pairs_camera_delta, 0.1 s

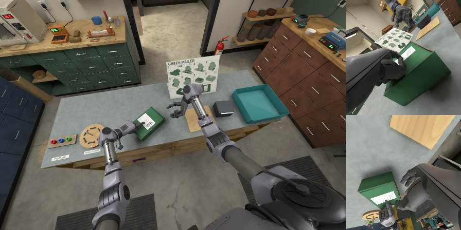R -18 -25 791, -94 27 21, 34 75 57, 50, tips 15 15 124, 23 79 125, 5 79 125, -11 41 66, -27 38 59. L -261 96 838, 20 10 97, -69 72 7, 0, tips 32 -80 92, 27 -113 120, 5 -40 64, -11 -37 59, -27 -36 55. Base. Camera 838, 0 -46 -89

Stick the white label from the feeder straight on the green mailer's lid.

R: position x=+1 y=+0 z=+0 grip=+1 thumb thumb_x=+0 thumb_y=+0 thumb_z=+0 index index_x=+0 index_y=+0 index_z=+0 middle middle_x=+0 middle_y=+0 middle_z=+0 ring ring_x=+0 ring_y=+0 ring_z=+0 little little_x=+0 little_y=+0 little_z=+0 | L: position x=+1 y=-2 z=-4 rotation rx=-0.3 ry=-0.4 rz=+0.1 thumb thumb_x=+1 thumb_y=+3 thumb_z=+3 index index_x=+0 index_y=+3 index_z=+1 middle middle_x=+0 middle_y=+0 middle_z=-1 ring ring_x=+0 ring_y=+0 ring_z=+0 little little_x=+0 little_y=+0 little_z=+0 | base forward=+0 left=+0 turn_left=+0.0
